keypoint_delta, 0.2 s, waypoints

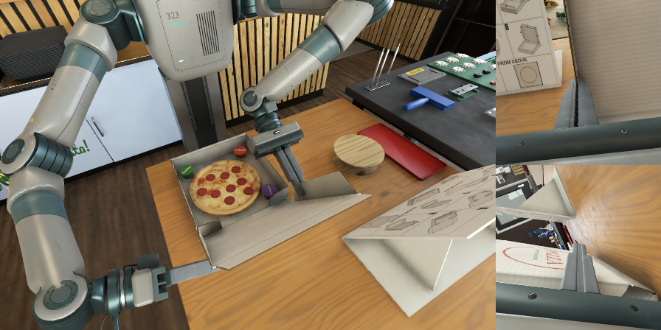R -73 475 191, 88 31 36, -44 82 36, 0. L 104 458 350, 39 46 -80, -90 0 -44, 2. Base. Camera 571, -4 72 69, 100 6 0

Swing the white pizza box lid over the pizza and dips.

R499500502504496497500504500 L500500500480499491519499510 B500500500
